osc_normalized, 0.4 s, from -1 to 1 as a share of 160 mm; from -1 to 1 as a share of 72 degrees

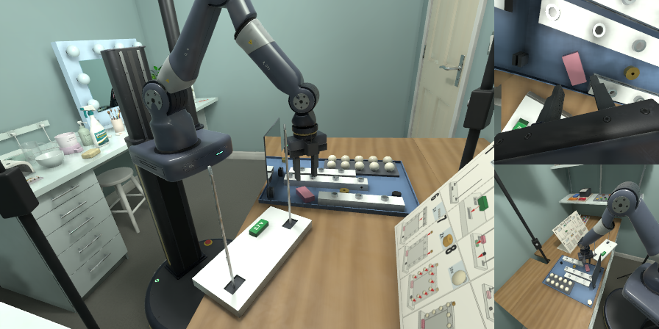R 477 162 87, 0 0 -100, 51 86 0, 43. Base. Camera 843 -413 454, -66 62 -43, 72 68 -12

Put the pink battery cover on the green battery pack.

[-0.038, 0.003, -0.182, 0.000, 0.000, 0.000, 0.22, 0.000, 0.000, 0.000]
